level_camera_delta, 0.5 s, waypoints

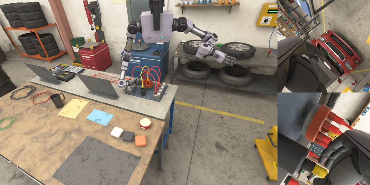R -35 895 1265, 89 19 -42, 42 2 91, 29, tips 15 24 124, 22 68 125, 5 68 125, -12 42 59, -28 39 54. L 696 574 1106, 97 18 16, -10 -30 95, 96, tips 15 12 123, 26 -105 124, 5 -106 125, -16 -106 122, -40 -102 103. Base. Camera 1019, -5 61 79, 100 8 0

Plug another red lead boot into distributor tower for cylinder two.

R485491507500500500502t500499500i500501500m500501500r500498506l500498505 L500500500 B500500500
